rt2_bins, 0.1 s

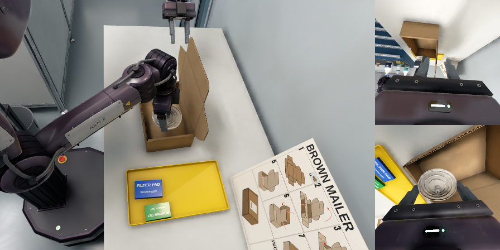R 434 -53 972, 15 -6 -99, 31 95 -1, 97. L 521 210 1059, 0 -71 -71, 100 1 -1, 40. Base. Camera 309 -473 1589, 25 50 -83, 96 -22 16

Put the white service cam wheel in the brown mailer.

0 128 129 127 128 128 128 77 128 128 128 128 128 128 161 128 128 128
